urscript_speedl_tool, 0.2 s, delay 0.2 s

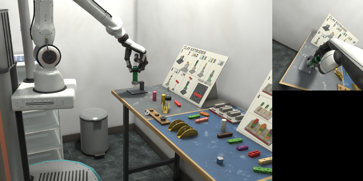R 0 403 1616, -1 100 0, 95 0 32, 25, tips 22 43 176, 34 91 178, 8 88 178, -14 60 80, -31 59 72. Base. Camera 549, 0 32 95, 100 -1 0

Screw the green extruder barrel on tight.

speedl(in_tool([0.000, 0.000, 0.000, 0.00, 0.01, 0.91]), a=5)
rq_move(235)
set_thumb([0.000, 0.000, 0.000])
set_index([0.000, 0.000, 0.000])
set_middle([0.000, 0.000, 0.000])
set_ring([0.000, 0.000, 0.000])
set_little([0.000, 0.000, 0.000])
set_base([0.000, 0.000, 0.00])
